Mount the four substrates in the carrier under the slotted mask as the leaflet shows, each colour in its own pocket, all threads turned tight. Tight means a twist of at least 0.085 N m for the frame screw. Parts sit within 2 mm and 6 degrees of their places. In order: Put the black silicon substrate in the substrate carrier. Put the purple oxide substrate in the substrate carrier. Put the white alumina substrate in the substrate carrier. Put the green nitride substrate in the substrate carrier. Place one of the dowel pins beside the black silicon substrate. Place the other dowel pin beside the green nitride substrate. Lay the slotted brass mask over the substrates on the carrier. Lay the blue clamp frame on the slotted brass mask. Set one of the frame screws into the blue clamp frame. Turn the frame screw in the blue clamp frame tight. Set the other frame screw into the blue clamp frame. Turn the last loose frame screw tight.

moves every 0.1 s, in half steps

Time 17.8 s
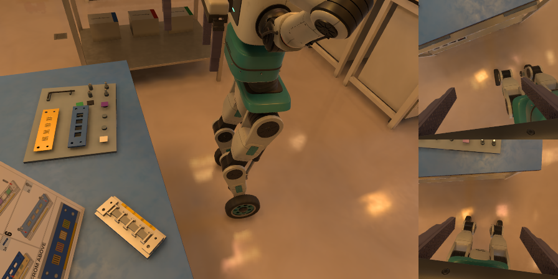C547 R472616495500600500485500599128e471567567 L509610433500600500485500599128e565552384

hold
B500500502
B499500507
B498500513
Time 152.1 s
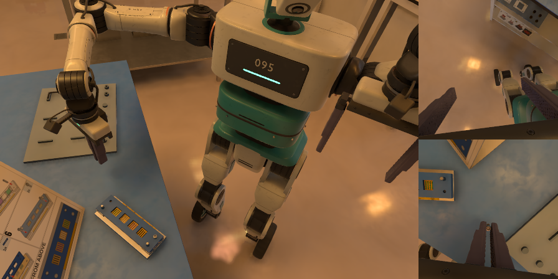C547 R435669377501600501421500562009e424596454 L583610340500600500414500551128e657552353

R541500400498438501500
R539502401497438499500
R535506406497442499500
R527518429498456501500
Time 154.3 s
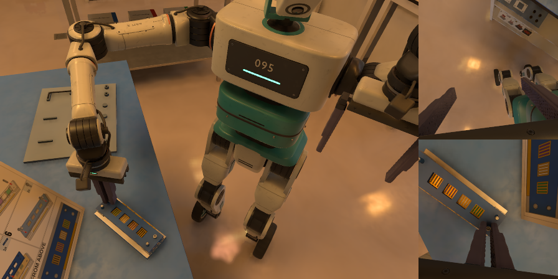C547 R445678352500600500401500512009e428600425 L583610340500600500414500551128e657552353

hold
R499504498500544500500
R499504498500590500500
R497504499500604500500
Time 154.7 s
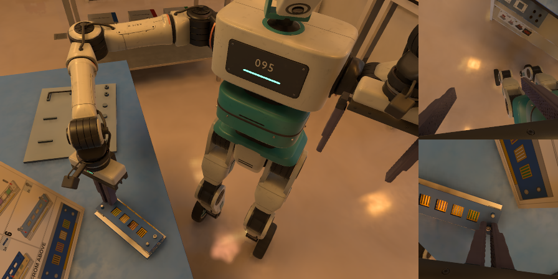C547 R445678352500600500415500552009e428601424 L583610340500600500414500551128e657552353

R497504499500604500500
R497504499500606500500
R497504499500606500500e501498497
R497504499500606500500
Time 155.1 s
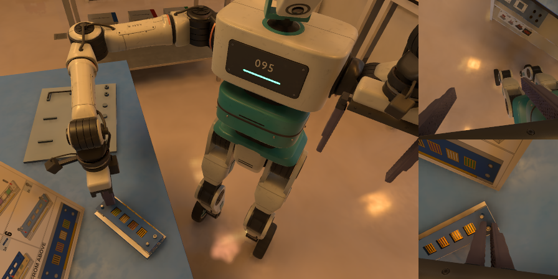C547 R445678352500600500478500597009e428601424 L583610340500600500414500551128e656552353

R497504499500606500500
R497504499500604500500
R498504501500604500500
R498504501500606500500
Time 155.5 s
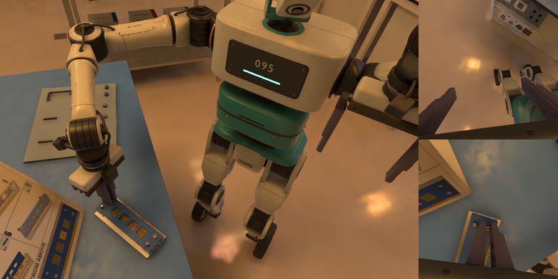C547 R445679352500600500554500584009e428601424 L583610340500600500414500551128e656552353

R498504501500606500500
R498504501500606500500e501496497
R498504501500606500500
R498502501500606500500
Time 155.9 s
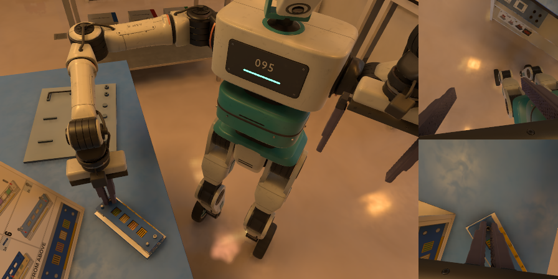C547 R445679352500600500598500519009e428601424 L583610340500600500414500551128e657552353

R498502501500604500500
R498502501500604500500
R498502501500604500500
R498502501502604499500
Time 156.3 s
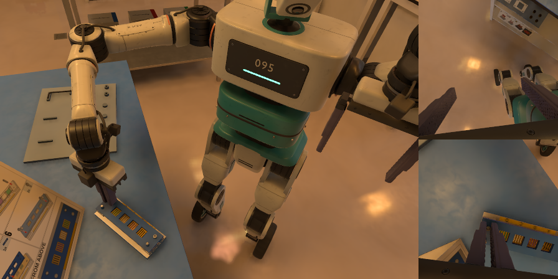C547 R445679352500600500582500443009e428602425 L583610340500600500414500551128e657552353

R498502501502604499500
R500502500500604500500e501498497
R500502500501604502500
R500502500500604500500
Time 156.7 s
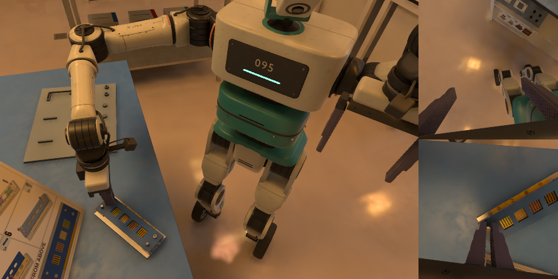C547 R445679352500600500517500401009e428602425 L583610340500600500414500551128e657552353

R500502500500604500500
R500502500500604500500
R500502500500604500500e501498497
R500502500502604499500
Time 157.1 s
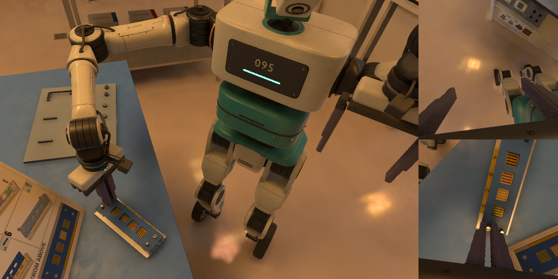C547 R445679352500600500441500419009e428603425 L583610340500600500414500551128e657552353

R500502500502596499510
R500502500500560500506
hold
hold
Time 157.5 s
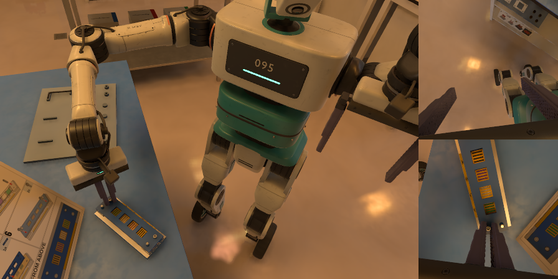C547 R445679352500600500416500446014e428603425 L583610340500600500414500551128e657552353

hold
hold
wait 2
R500500500500456500500
R500500500500412500500
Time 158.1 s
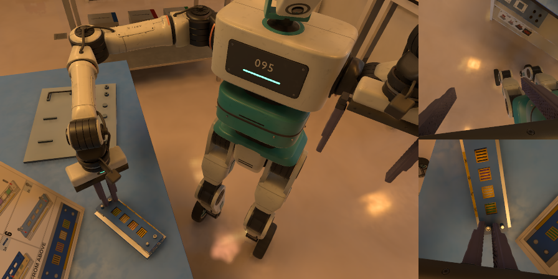C547 R445679352500600500424500435015e428603425 L583610340500600500414500551128e657552353

R500500500500398500500
R500500500500396500500
R500500500500396500500e501494497
R500498500500396500500
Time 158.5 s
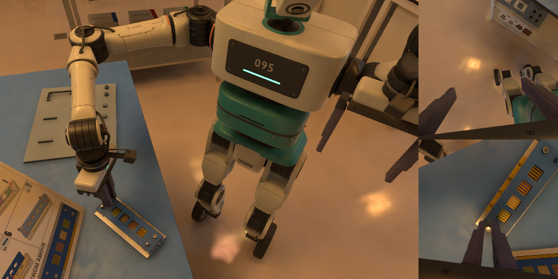C547 R445679352500600500493500400015e428603425 L583610340500600500414500551128e657552353

R500498500500396500500
R500500500500396500500
R500500500500396500500
R500500500500396500500
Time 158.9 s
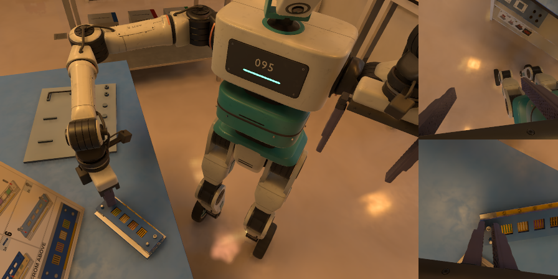C547 R445679352500600501567501426015e428602424 L583610340500600500414500551128e657552353

R500500500500396500500
R500500500499396498500e498490501
R500500500499396498500
R499498498500396500500
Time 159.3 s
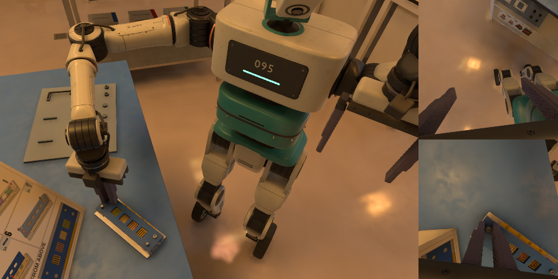C547 R445679352500600500600500496015e428601424 L583610340500600500414500551128e656552353

R500500500500396500500
R500500500500398500500
R500500500500398500500
R500500500500396500500
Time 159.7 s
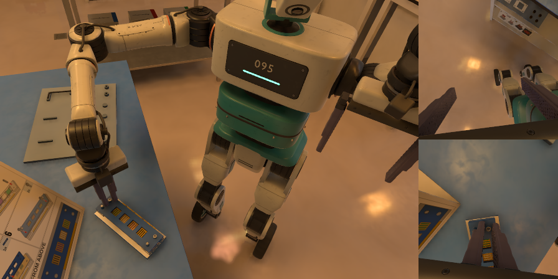C547 R445679352500600500573500568015e428602424 L583610340500600500414500551128e656552353

R500500500500396500500
R500500500500396500500
R500500500500396500500e501492497
R500500500500396500500
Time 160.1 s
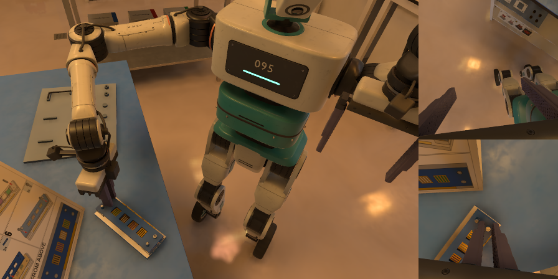C547 R445679352500600500502500600015e428601424 L583610340500600500414500551128e656552353

R500500500500396500500
R500500500500396500500
R500500500500396500500
R500500500500396500500
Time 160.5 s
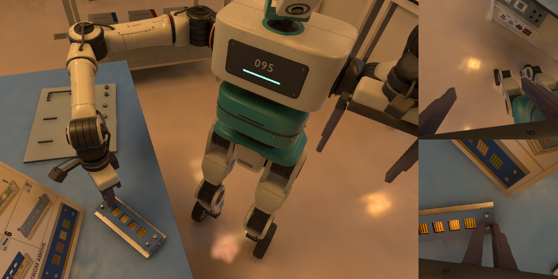C547 R445679352500600500430500571015e428601425 L583610340500600500414500551128e657552353

R500500500500396500500
R498500501500404500500
R498500501500442500500
R500500500500480500500
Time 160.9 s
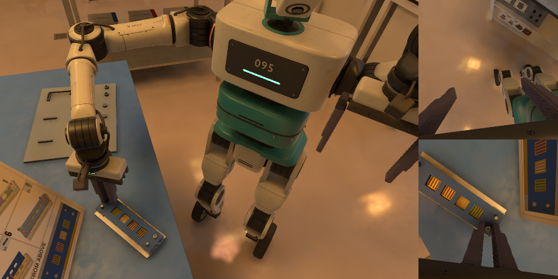C547 R445679352500600500401500514015e428601425 L583610340500600500414500551128e656552353

hold
R500500500500500500485
hold
hold
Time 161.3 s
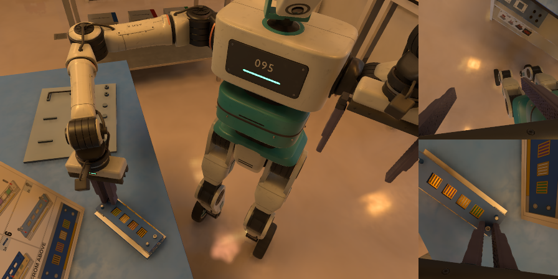C547 R445679352500600500401500512014e428601425 L583610340500600500414500551128e656552353

hold
hold
hold
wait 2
R500500500500544500500e501492494
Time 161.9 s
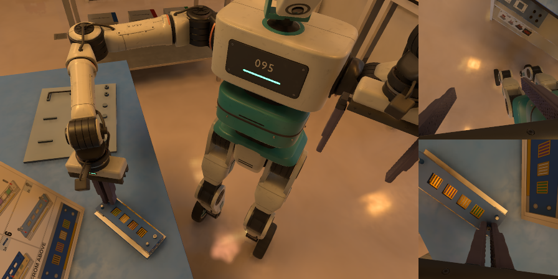C547 R445679352501600500401501517008e428601425 L583610340500600500414500551128e656552353

R500500500500590500500
R500500500500604500500
R500500500500604500500
R498500501500604500500
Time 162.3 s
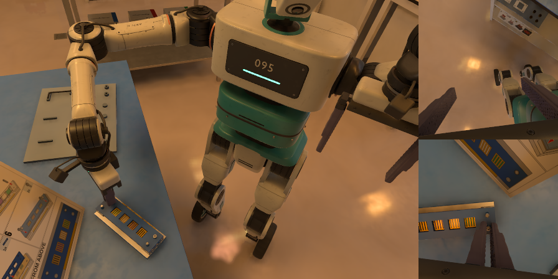C547 R445679352500600499443500582008e428601425 L583610340500600500414500551128e656552353

R498500501500602500500
R498500501500604500500
R498500501500604500500
R498500501502604499500e501496497
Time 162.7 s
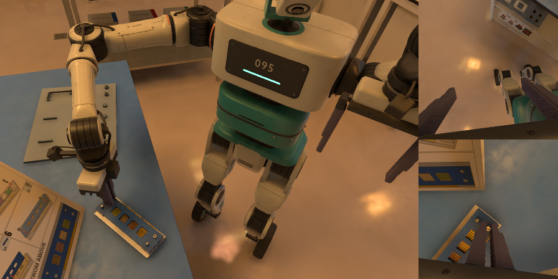C547 R445679352500600500518500598008e428602425 L583610340500600500414500551128e657552353

R498500501502604499500
R498500501500604500500
R498500501500604500500
R498500501500604500500
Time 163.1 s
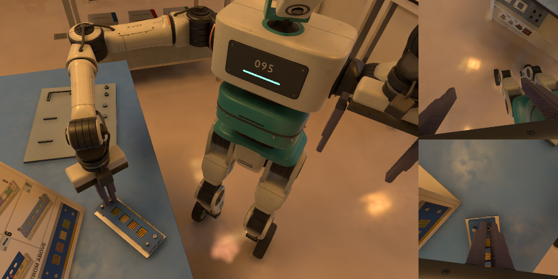C547 R445679352500600500583500555008e428602425 L583610340500600500414500551128e656552353

R498500501501604502500
R498500501501604502500e500496500
R498500501500604500500
R498500501500604500500
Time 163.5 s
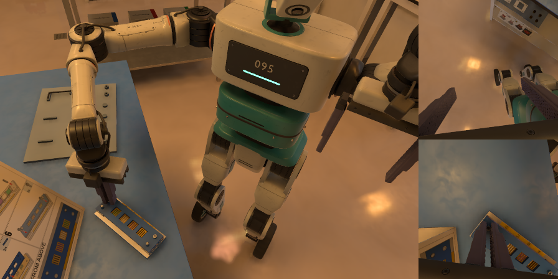C547 R445679352500600500598500479008e428602425 L583610340500600500414500551128e656552353

R500500500500604500500
R500500500500604500500
R500500500502604499500
R500500500502604499500e499496503
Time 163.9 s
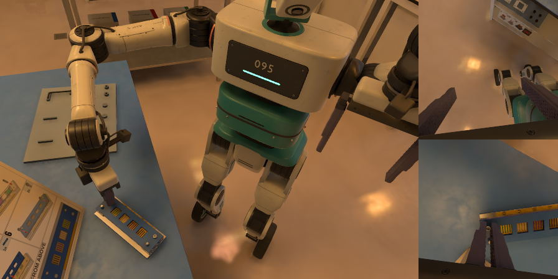C547 R445679352501600500553500415008e428603425 L583610340500600500414500551128e656552353

R500500500500604500500
R500500500500604500500
R500500500500604500500
R500500500500604500500
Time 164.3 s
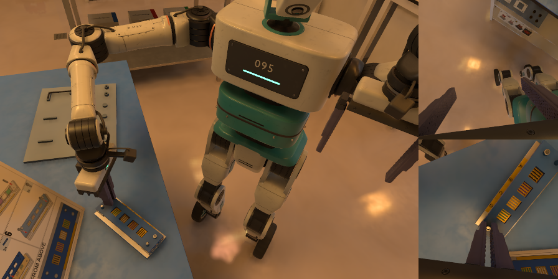C547 R445679352500600500476500403008e428603425 L583610340500600500414500551128e656552353

R500500500500604500500
R500500500500604500500
R500500500500596500510e501496497
R500500500500560500506
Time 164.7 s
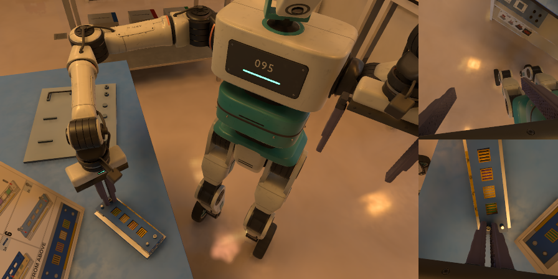C547 R445679352500600500418500443008e428603425 L583610340500600500414500551128e656552353

hold
hold
hold
hold
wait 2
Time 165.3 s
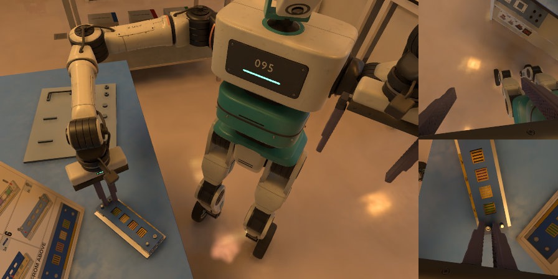C547 R445679352500600500416500446014e428603425 L583610340500600500414500551128e656552353

R500500500500456500500
R500500500500412500500
R500502500500398500500
R500502500500396500500
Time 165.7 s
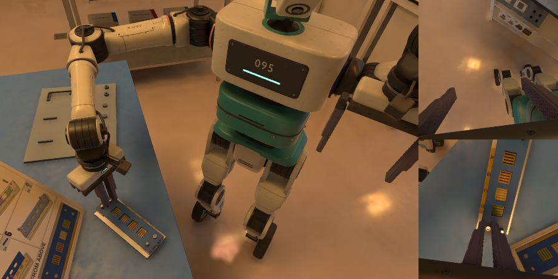C547 R445679352500600500454500411014e428603425 L583610340500600500414500551128e656552353

R500500500500396500500
R500500500500396500500
R500500500500396500500e501492494
R500500500500396500500
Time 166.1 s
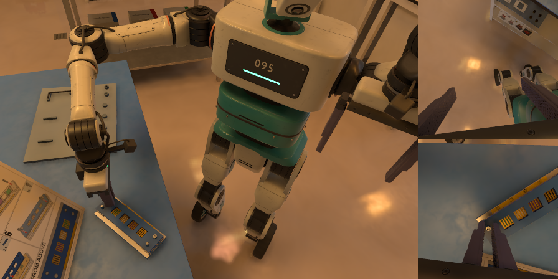C547 R445679352501600501532500405014e428602424 L583610340500600500414500551128e656552353

R500498500498396501500
R500500500498396501500
R500500500500396500500
R500500500500396500500
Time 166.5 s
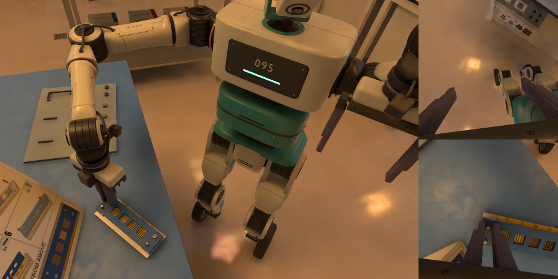C547 R445679352500600500590500457014e428602424 L583610340500600500414500551128e656552353

R500500500500396500500
R500500500500396500500
R500500500500396500500e501492497
R500500500500396500500
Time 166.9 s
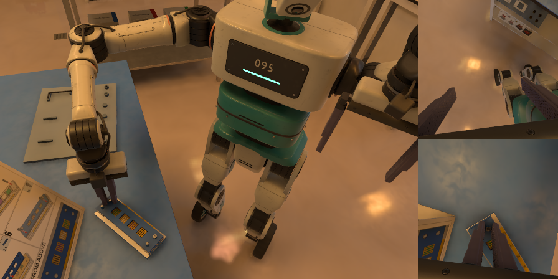C547 R445679352500600500594500535014e428602424 L583610340500600500414500551128e657552353

R500500500500396500500
R500500500500396500500
R500500500500396500500
R500500500500396500500
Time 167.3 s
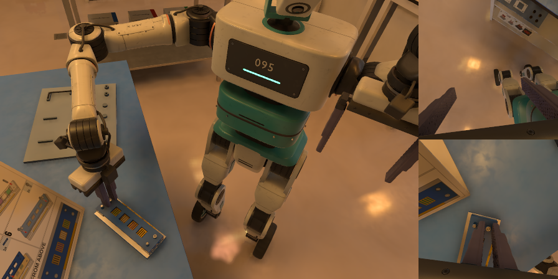C547 R445679352500600500541500591014e428601424 L583610340500600500414500551128e657551353

R500500500500396500500
R500500500500396500500
R500500500500396500500
R500500500500396500500e501494497
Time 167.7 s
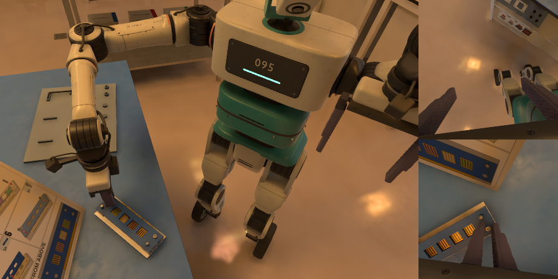C547 R445679352500600500463500593014e428602425 L583610340500600500414500551128e657551353

R500500500500398500500
R499498498500396500500
R500500500500396500500
R500500500500404500500
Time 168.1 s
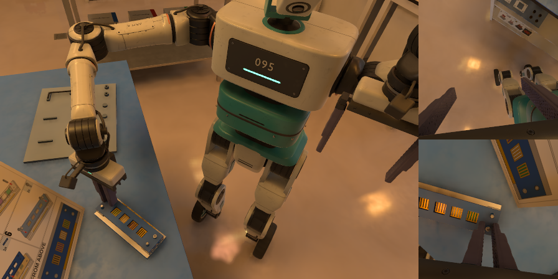C547 R445679352500600500408501538014e428601425 L583610340500600500414500551128e657551353

R500500500500440500500
R500500500
hold
R500500500498500501486
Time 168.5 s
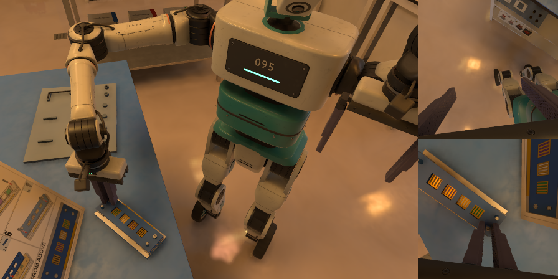C547 R445679352501600500401501513014e428601425 L583610340500600500414500551128e657551353

hold
hold
hold
hold
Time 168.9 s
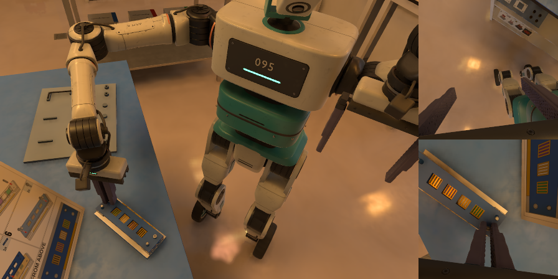C547 R445679352500600499401500513009e428601425 L583610340500600500414500551128e657551353

hold
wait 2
R500500500502544499500
R500500500502588499500e501496494
R500500500500602500500
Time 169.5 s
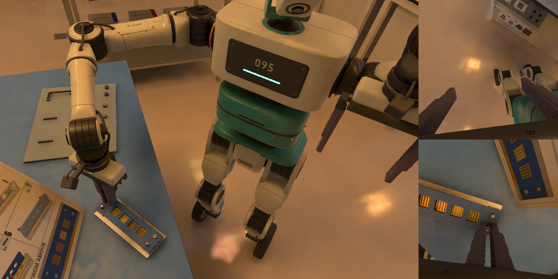C547 R445679352500600500415500553009e428601425 L583611340500600500414500551128e657552353

R500500500500604500500
R500500500500604500500
R500500500500604500500
R500500500500604500500
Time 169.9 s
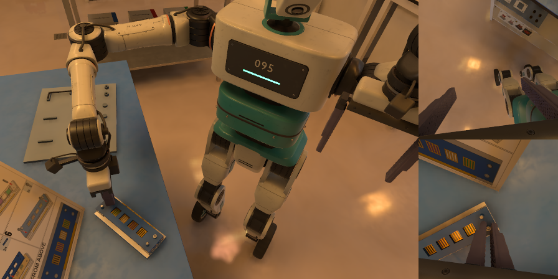C547 R445679352500600500479500598009e428601425 L583610340500600500414500551128e656552353

R498500501500604500500
R498500501500604500500e501496497
R500500500500604500500
R500500500500604500500
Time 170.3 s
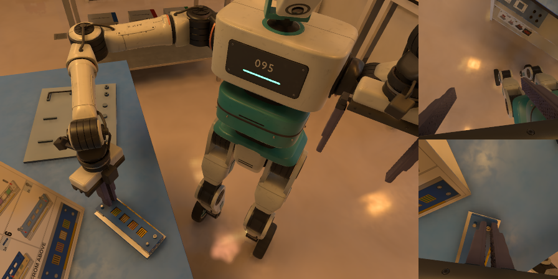C547 R445679352499600500555500583009e428601424 L583610340500600500414500551128e656552353

R500500500500604500500
R500500500500604500500
R500502500500604500500
R500502500500604500500e501496497
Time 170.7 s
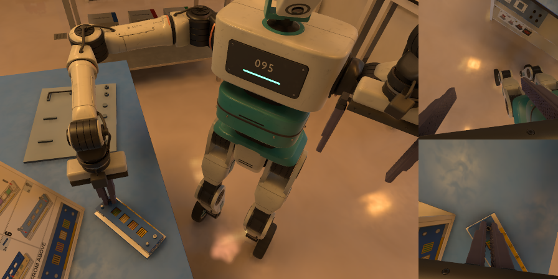C547 R445679352500600500598500519009e428602424 L583610340500600500414500551128e656552353

R500502500500604500500
R500502500500604500500
R500502500500604500500
R500502500500604500500
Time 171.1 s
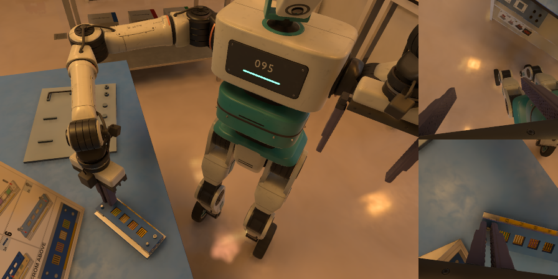C547 R445679352500600501582500443009e428602424 L583610340500600500414500551128e656552353

R500502500500604500500
R500502500500602500500
R500502500500602500500e500498500
R500502500500604500500
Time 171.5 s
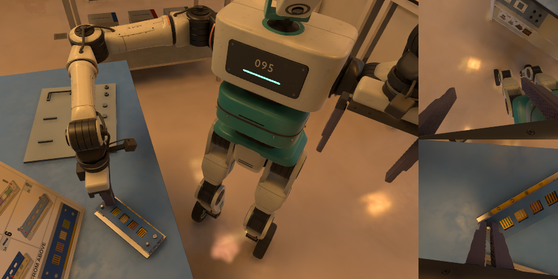C547 R445679352500600500517500401009e428603424 L583610340500600500414500551128e656552353

R500502500500604500500
R500502500500604500500
R500502500500604500500
R500502500500604500500
